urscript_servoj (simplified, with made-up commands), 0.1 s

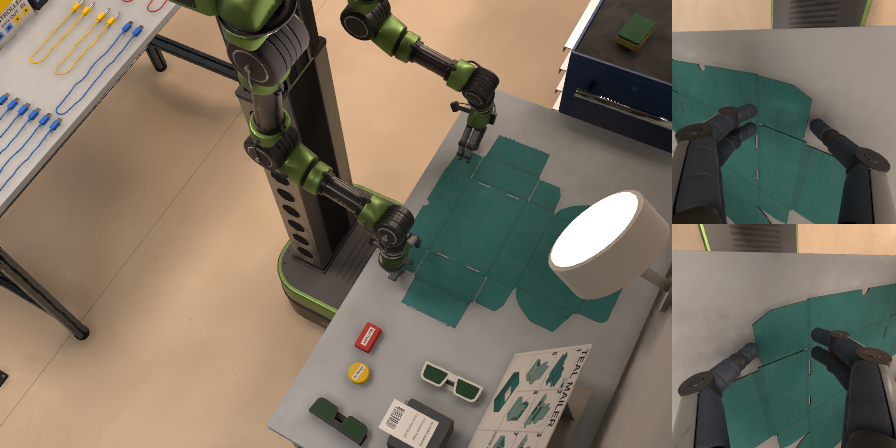R joints 2 -18 94 -13 -76 -89, 324 -188 33, 0 46 -89, 0 89 46, 57, tips 0 -37 145, 12 38 147, -12 38 147. L joints 0 -18 94 -13 -77 -87, 324 180 33, 0 -46 -89, 0 89 -46, 58, tips 0 38 145, 12 -38 147, -12 -38 147. Torso joints 807. Base. Camera 821 -954 1832, -34 37 -86, 85 51 -12
right: servoj([0.0330, -0.3131, 1.6442, -0.2232, -1.3290, -1.5500])
right: rq_move(139)
right: set_thumb([0.000, -0.037, 0.145])
right: set_index([0.012, 0.038, 0.147])
right: set_middle([-0.012, 0.038, 0.147])
left: servoj([-0.0005, -0.3127, 1.6453, -0.2211, -1.3365, -1.5220])
left: rq_move(137)
left: set_thumb([0.000, 0.038, 0.145])
left: set_index([0.012, -0.038, 0.147])
left: set_middle([-0.012, -0.038, 0.147])
set_torso([0.807])
set_base([0.000, 0.000, 0.0000])

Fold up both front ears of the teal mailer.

right: servoj([0.0211, -0.3113, 1.6398, -0.2165, -1.3312, -1.5396])
right: rq_move(129)
right: set_thumb([0.000, -0.041, 0.146])
right: set_index([0.012, 0.037, 0.147])
right: set_middle([-0.012, 0.037, 0.147])
left: servoj([-0.0323, -0.3099, 1.6371, -0.2125, -1.3389, -1.4924])
left: rq_move(128)
left: set_thumb([0.000, 0.043, 0.146])
set_base([0.000, 0.000, -0.0002])
